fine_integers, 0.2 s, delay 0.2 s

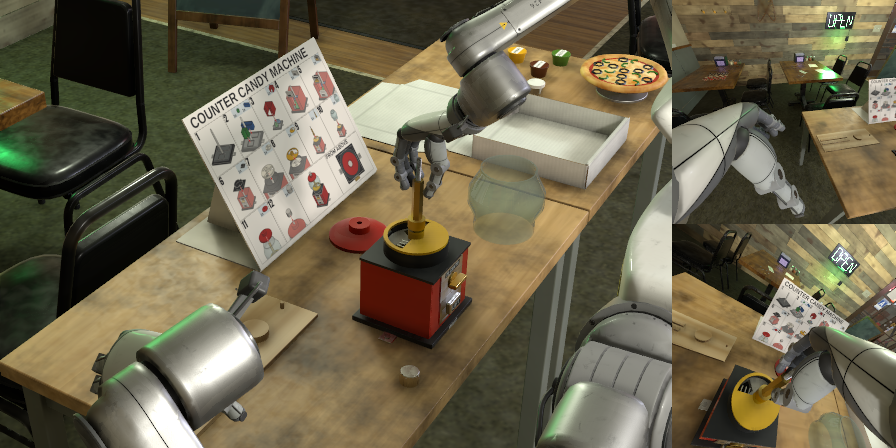R 542 -239 248, 6 0 -100, 97 -22 5, 24, tips 15 31 134, 25 70 136, 6 70 136, -11 71 131. L 443 449 392, 8 -54 -84, -99 -14 0, 104, tips 9 10 133, 25 -112 135, 6 -113 135, -11 -113 131. Base. Camera -109 1046 1092, 45 -71 -54, -85 -53 0
54182,-23936,24795,24278,19410,708,2355,1526,3051,13417,2483,7020,13551,623,7033,13577,-1097,7092,13122,44296,44880,39229,20367,-17726,6055,10370,876,994,13308,2491,-11244,13485,650,-11260,13530,-1138,-11327,13128,0,0,0

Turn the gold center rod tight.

54199,-23927,24823,24254,19432,752,1944,1626,3351,13417,2484,6620,13551,623,6633,13577,-1097,6792,13122,44314,44941,39205,20370,-17727,6058,10370,877,987,13311,2493,-11249,13484,649,-11251,13532,-1138,-11326,13128,-3,11,-4
